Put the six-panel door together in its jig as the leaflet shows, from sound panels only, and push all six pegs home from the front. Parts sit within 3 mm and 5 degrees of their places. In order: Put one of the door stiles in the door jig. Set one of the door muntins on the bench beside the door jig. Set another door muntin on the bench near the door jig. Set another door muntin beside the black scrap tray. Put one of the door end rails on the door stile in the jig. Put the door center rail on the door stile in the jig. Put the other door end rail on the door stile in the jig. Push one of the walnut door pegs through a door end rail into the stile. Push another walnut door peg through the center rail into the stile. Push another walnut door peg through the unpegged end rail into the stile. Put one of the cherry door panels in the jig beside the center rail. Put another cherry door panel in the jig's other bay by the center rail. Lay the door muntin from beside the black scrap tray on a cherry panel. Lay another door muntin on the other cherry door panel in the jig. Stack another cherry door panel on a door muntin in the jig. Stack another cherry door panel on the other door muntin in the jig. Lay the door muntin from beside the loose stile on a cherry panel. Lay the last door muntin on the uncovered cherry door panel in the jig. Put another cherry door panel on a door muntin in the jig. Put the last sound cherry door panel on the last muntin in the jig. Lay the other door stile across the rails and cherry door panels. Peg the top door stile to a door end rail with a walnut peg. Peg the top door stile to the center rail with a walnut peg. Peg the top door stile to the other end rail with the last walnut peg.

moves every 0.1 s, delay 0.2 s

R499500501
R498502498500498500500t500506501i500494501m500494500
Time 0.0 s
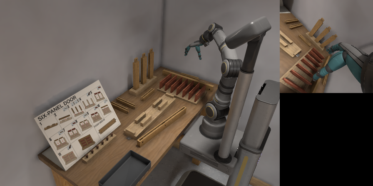C535 R588667590500600500420500559081t513490603i518589604m503590605e615641502

R495506494500494500500t500511501i500489501m500488500
R492510487500489500500t500511501i500488501m500488500
R489514482500483500500t500512500i500489500m500488500
R486517478500479500500t500511500i500489500m500488500
R484519476500476500500t500512500i500489500m500488500
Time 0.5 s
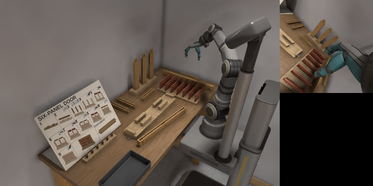C535 R586669589500600500417500555068t513499605i518579606m503580605e615641501

R484520475500475500500t500502500i500497500m500495500
R484520475499474500500t500510499i500496499m500498499
R484520475499474500500t500501500i500497500m500497500
R485519476499474500500t500504500i500495500m500495500
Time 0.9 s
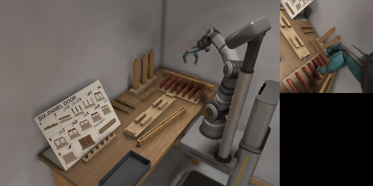C535 R582674582500600501406500534044t513510605i518567606m503567605e617641499

R485519477500474500500t500503500i500497500m500499500
R486518478500474500500t501516497i500490498m500496499
R486518478500473500500t500502500i500499500m500499500
R486518478499473500500t500505500i500496500m500497500
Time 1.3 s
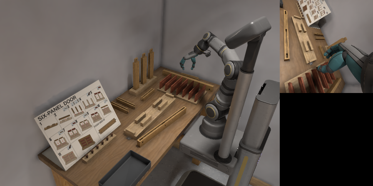C535 R578680575500600500401500510038t513513605i518564605m503564605e618641499

R486518478499473500500t499494501i500504501m500500501
R486518479499474500500
R486517479500474500500t500496500
R486517480500474500500
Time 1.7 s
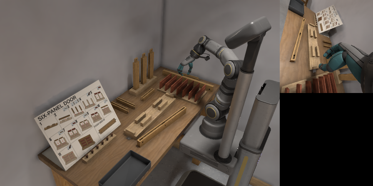C535 R573686567500600500402500478028t513520604i518560605m504562605e618641500

R486517480500474500500
R486517480500474500500
R486517480499474500500
R486517479499474500500
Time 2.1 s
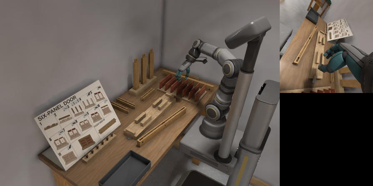C535 R569691560500600500412500452034t513516604i518562605m503563606e617641502

R486516480499474500500
R487516480500473500500
R487516480500473500500
R487517480500474500500
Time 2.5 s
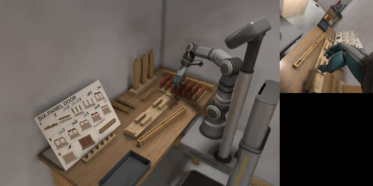C535 R564697554500600500429500429034t513516604i518562605m503563606e615641505

R487517480499474500500
R487517479500474500500
R487517479500474500500
R486516479500474500500
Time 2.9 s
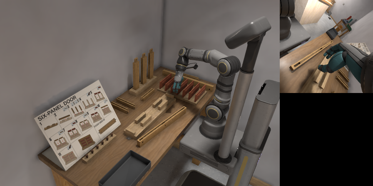C535 R560702547500600500452500412034t513516604i518562605m503563606e611640508

R486517479499474500500
R486517479499474500500
R487517479500474500500
R487517479500474500500
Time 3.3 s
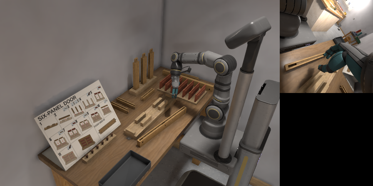C535 R556707541500600500479500402034t513516604i518562605m503563606e607641510

R487517478500474500500
R486518478500474500500
R486518477500473501500
R486519477500473501500
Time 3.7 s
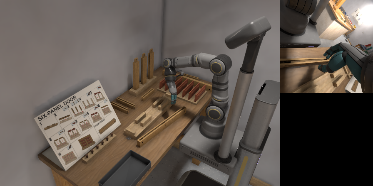C535 R552712535501600500503500400034t513516604i518562605m503563606e603641512

R485519477499474500500
R485519476499474500500
R485520475500474500500
R484520474500474500500
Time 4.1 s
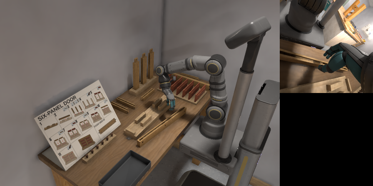C535 R547718527500600500535500406034t513516604i518562605m503563606e597642513

R485520474500475500500
R485520476500477500500
R488519480500481501500
R491517485500486501500
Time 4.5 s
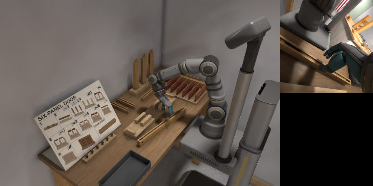C535 R542725519501600500559500420034t513516604i518562605m503563606e590644513

R495513491499491501500
hold
hold
hold
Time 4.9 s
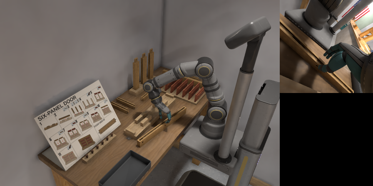C535 R539730513500600500573500431034t513516604i518562605m503563606e584646513

R500500500500500500500
hold
hold
R500505501
R500514501
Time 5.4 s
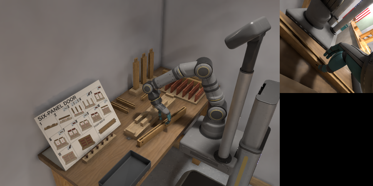C535 R539731513500600500574500433034t513516604i518562605m503563606e583646513

R500521501
R500524501
R501519501
R501512501
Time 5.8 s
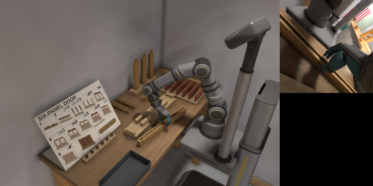C535 R539736513500600500574500433034t513516604i518562605m503563606e582647514

hold
hold
hold
hold
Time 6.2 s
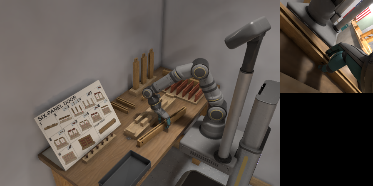C535 R539739513500600500574500433034t513516604i518562605m503563606e580648515

hold
hold
hold
R500499502
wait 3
Rt501508500i500493500m500493500
Rt501510501i500491500m500491500
hold
hold
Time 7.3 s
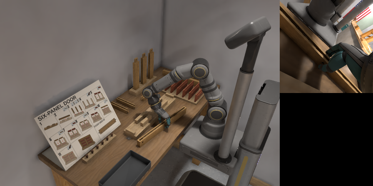C535 R539739513500600500574500433028t513519604i518559605m503560606e580648515

Rt500504499i500494499m500496499
Rt500506498i500492499m500494498
Rt500507497i500491498m500493497
Rt500509497i499490497m500493497
Rt501511497m500493497
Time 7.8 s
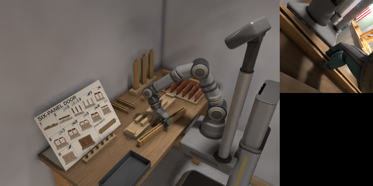C535 R539739513500600500574500433018t514524605i518555606m503554606e580648515

Rt501515496i499492497m500494498
hold
hold
R500492500
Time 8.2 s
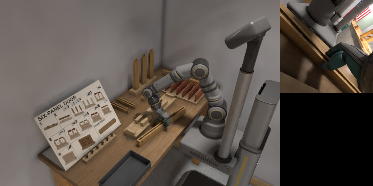C535 R539739513500600500574500433017t513522605i517552605m503552605e580648515

R500484500
R500475500
R501469500t499504500i501501500m501502500
R501470500t499506499m501503500
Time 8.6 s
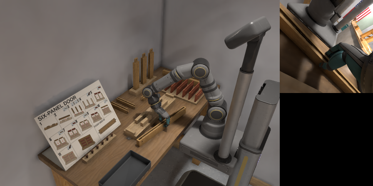C535 R539738513500600500574500433016t513524605i517553605m503552605e581648514

R501474501t499508499i501502500m502504500
R500483501t499510498i501499500m501501500
Rt500511498i500496500m500498500
R500496501500500499500t500510497i499493499m499494499
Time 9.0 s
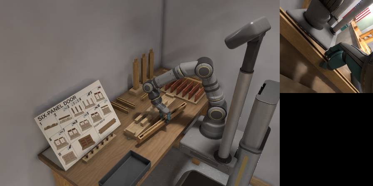C535 R539729513500600500574500433019t513525605i518556606m504556606e585646513

hold
hold
Rt499500499
hold
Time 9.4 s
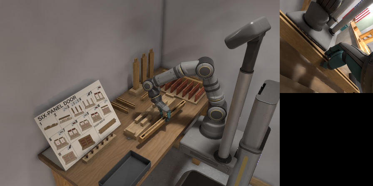C535 R539727513500600500574500433017t512527605i518556606m504557606e585645513

Rt500501499
Rt501505498
Rt502509498i500496499m500497499
Rt503513497i500495499m500496499
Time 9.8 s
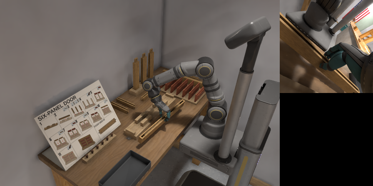C535 R539727513501600500574500433018t511523605i518553606m504554606e585645513

R500498500
R495495496500503501500
R489490491499507501500t500503500
R480484484498513502500t500504500
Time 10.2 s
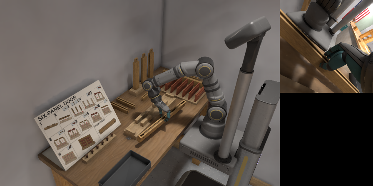C535 R539727513501600500574500433017t512524604i518554606m503554606e585645513

R474480479497517502500t500507500
R470477475496521503500t501511499
R468475473496523503500t502515497m500496499
R468475472496524504500t502518494
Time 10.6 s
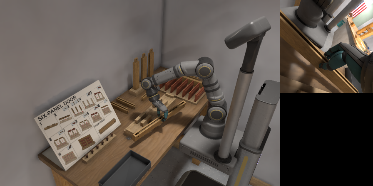C535 R534724509499600499566500425018t512522606i518552606m503553606e585646513

R469475471496525504500
R470475471496525504500
R472476472496525504500t499501499
R472476473495525504500t498501499
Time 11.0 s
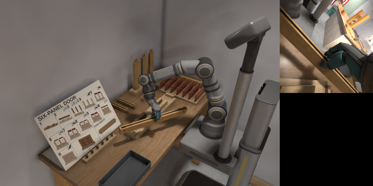C535 R523716500495600496545499411016t513526605i518555606m503554607e585645512

R473476473495526504500
R474477473495526504500t499507498
R474477473496526504500t500511497
R475477473496525504500t502516496
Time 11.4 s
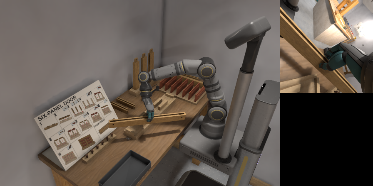C535 R515710492490599494524497403018t512522605i518553606m503553606e586645511

R475477472496525504500
R476477472496525504500
R476477472496525504500t500503500
R476477473496525504500t500505499
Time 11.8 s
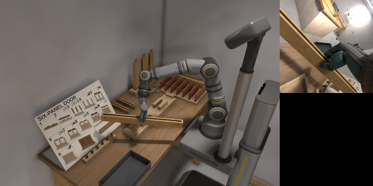C535 R506703483484599494493493401017t512524605i518553606m503553606e589644509

R476477472495525504500t500507499
R475477473495525505500t501512498
R473476474496526505500t501515497
R470477478496526505500t502518495
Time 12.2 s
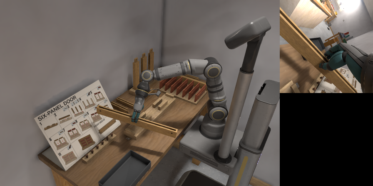C535 R498696474479598495467488406017t512523605i518552606m503553606e591643507

R466477482496525504500
R461479489496525504500
R458480495496525504500
R455482501496525505500
